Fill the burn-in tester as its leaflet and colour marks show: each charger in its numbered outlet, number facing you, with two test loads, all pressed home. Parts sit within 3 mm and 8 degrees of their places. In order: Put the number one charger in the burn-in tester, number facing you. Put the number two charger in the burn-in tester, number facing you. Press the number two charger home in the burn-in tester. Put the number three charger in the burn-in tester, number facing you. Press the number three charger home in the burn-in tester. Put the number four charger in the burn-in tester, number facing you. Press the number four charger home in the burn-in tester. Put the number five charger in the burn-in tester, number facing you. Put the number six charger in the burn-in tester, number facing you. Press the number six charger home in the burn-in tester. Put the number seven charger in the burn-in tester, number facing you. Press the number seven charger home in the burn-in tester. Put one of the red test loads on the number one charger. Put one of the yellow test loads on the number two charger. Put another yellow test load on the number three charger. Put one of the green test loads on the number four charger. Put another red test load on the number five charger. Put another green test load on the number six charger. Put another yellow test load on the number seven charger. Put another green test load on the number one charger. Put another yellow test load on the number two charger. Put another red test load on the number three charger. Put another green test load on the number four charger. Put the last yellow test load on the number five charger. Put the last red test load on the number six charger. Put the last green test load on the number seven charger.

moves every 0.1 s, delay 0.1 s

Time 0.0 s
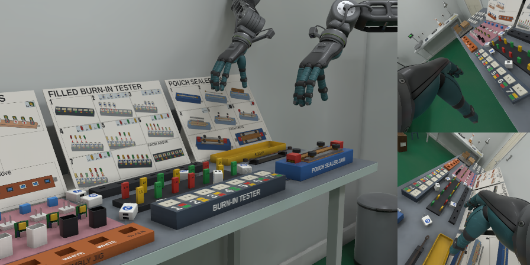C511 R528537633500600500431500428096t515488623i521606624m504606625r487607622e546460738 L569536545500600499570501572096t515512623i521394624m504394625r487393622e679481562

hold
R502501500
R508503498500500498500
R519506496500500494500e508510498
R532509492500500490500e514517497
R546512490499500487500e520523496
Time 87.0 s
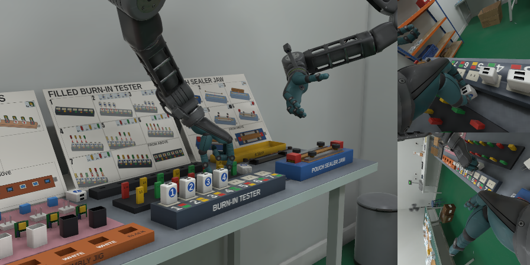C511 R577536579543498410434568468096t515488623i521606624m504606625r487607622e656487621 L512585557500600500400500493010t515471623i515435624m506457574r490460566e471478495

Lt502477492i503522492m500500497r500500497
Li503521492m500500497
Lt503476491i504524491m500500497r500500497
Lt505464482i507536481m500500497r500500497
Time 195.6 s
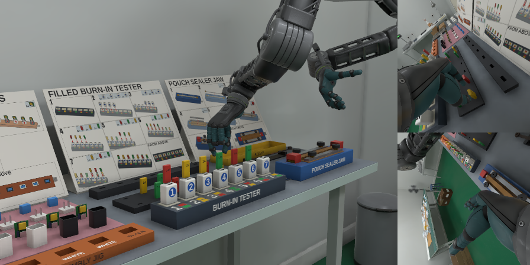C511 R614536619559498419441568456096t515488623i521606624m504606625r487607622e684487674 L515581598500600501570499572015t515474624i515432626m506457574r490460566e551505531

hold
hold
L500507499
L500513498t501499500i500501500
L501516499t501494499i500505499
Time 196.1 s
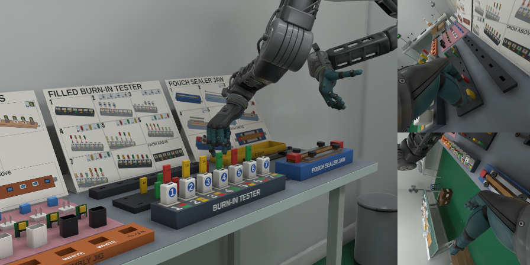C511 R614536619559498419441568456096t515488623i521606624m504606625r487607622e684487674 L515582598500600501569500572015t515474624i515432626m506457574r490460566e551505532

L501514499t500497500i499504500
L500509500t500494499i500506499
Lt500501500i500499500
Li500499500
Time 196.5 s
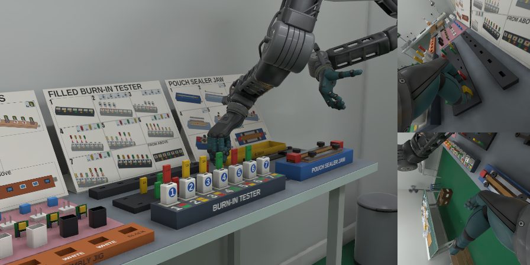C511 R614536619559498419441568456096t515488623i521606624m504606625r487607622e684487674 L515587598500600501569499572007t515469624i515437625m506457574r490460566e552506533

Lt500498501i500503501
Li500503500
Lt500496500i500505500
Lt500499500
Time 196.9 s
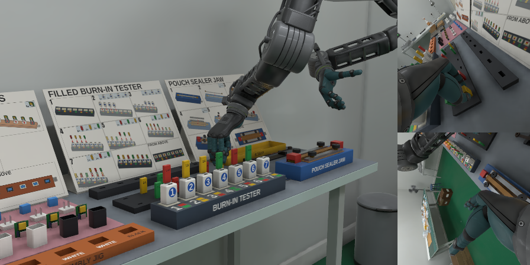C511 R614536619559498419441568456096t515488623i521606624m504606625r487607622e684487674 L515587598500600501570499572006t515469625i515438626m506456574r490460566e552506533

Lt500493498i501508498
Lt501487496i502513496m500500497r500500497
Lt502483494i503516494
Lm500500497r500500497
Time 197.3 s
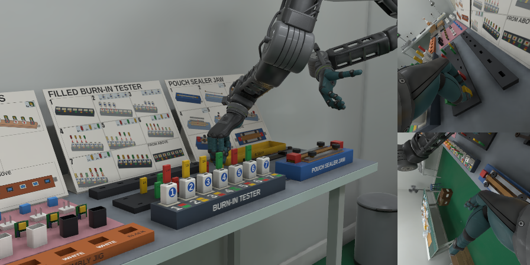C511 R614536619559498419441568456096t515488623i521606624m504606625r487607622e684487674 L515587598500600501570499572004t515467624i515439626m506456573r490460564e552506533

Lt501484495m500500497r500500497
Lm500500497
Lm500500497r500500497
L500498500
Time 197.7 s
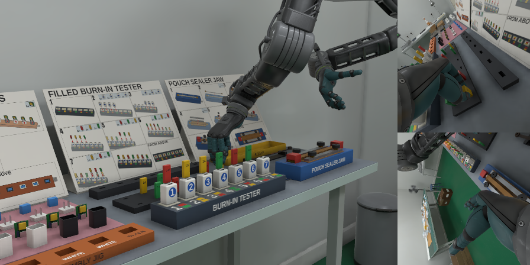C511 R614536619559498419441568456096t515488623i521606624m504606625r487607622e684487674 L515587598500600501570499572004t515467624i516440625m506456569r490460560e552506533

L500489500t502484495m500500497r500499497e495496495
L501479498
L507470492501501500500
L517467484502501500500m500500497r500499498
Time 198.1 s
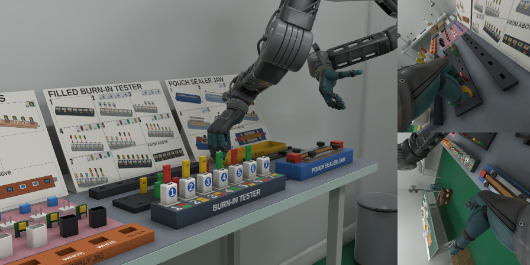C511 R614536619559498419441568456096t515488623i521606624m504606625r487607622e684487674 L516579597500600502570499572004t515467624i516440625m506456566r490459558e551504529

L527472473502500500500
L533478466502499500500e510479461
L537482463t503484495m500499499r500499499e510477462
L537482464499499501500e510477466
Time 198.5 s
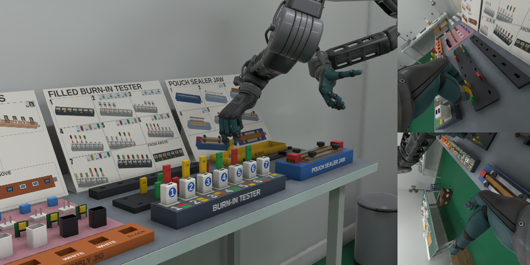C511 R614536619559498419441568456096t515488623i521606624m504606625r487607622e684487674 L527570586499600504570497572004t515467624i516440625m506456563r490458556e555496514

L534484467498499500500
L530486471497499500500
L521496479497499500500
L513504488
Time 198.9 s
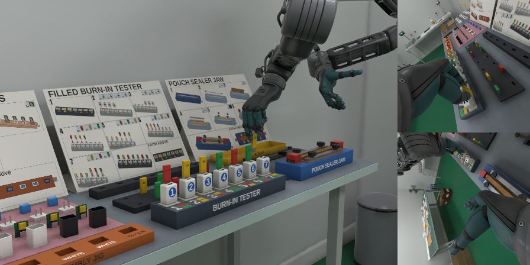C511 R614536619559498419441568456096t515488623i521606624m504606625r487607622e684487674 L541564572499600501569500573005t516467624i516440625m506455563r490457555e559488504

L505506495
L502503498499500499500
hold
hold
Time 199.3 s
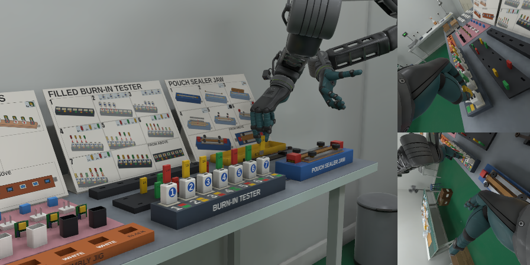C511 R614536619559498419441568456096t515488623i521606624m504606625r487607622e684487674 L543566571500600500569500573005t516467624i516440625m506455563r490457555e559488504

hold
hold
L499502501
L499504501
L500505501
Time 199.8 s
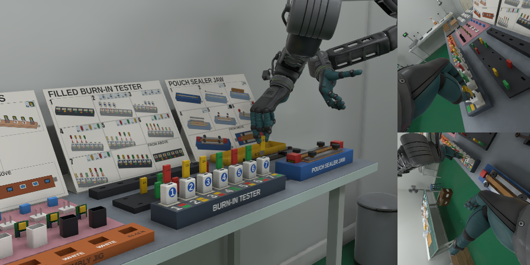C511 R614536619559498419441568456096t515488623i521606624m504606625r487607622e684487674 L543566571500600500569500573005t516467624i516440625m506455563r490457555e559489504

L500504500
L500504500
L500503500
hold
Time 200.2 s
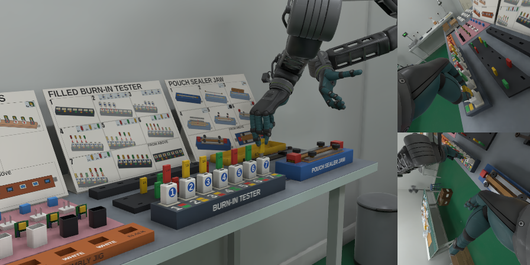C511 R614536619559498419441568456096t515488623i521606624m504606625r487607622e684487674 L543568571500600500569500573005t516467624i516440625m506455563r490457555e560489505

hold
hold
L500501500501501501500
L500502501
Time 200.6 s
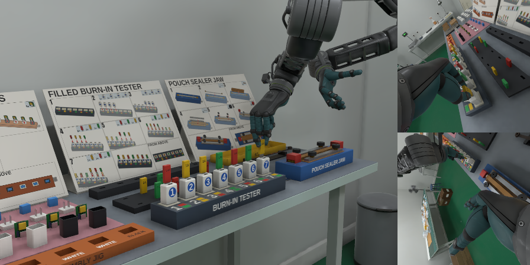C511 R614536619559498419441568456096t515488623i521606624m504606625r487607622e684487674 L543568571500600500569500573005t516467624i516440625m506455563r490457555e560489505

L500504501501500501500
L500504501
L501503500
L501502500
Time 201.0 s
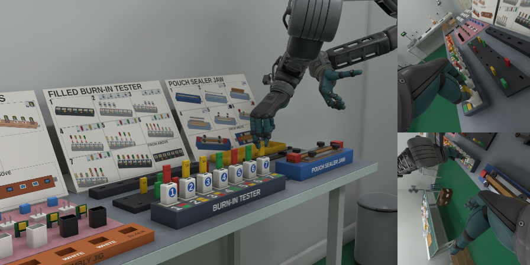C511 R614536619559498419441568456096t515488623i521606624m504606625r487607622e684487674 L543570572498600501569500572004t516467624i516440625m506455563r490457555e560490505

hold
hold
hold
Lt501492498i501508498
L499500500t499500500i500501500
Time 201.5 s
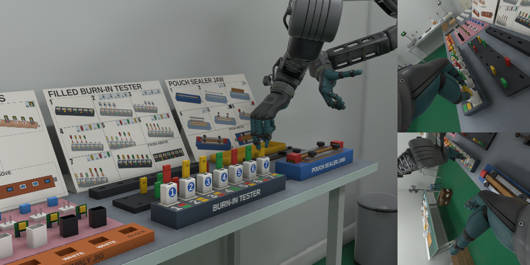C511 R614536619559498419441568456096t515488623i521606624m504606625r487607622e684487674 L543570572498600501569500572005t516467624i516439625m506455563r490457555e560490505

Lt500502500i500498500
Lt500504500i500496500
Lt500506500i499494500m500500502r500501503
Li499494500m500500504r500502506
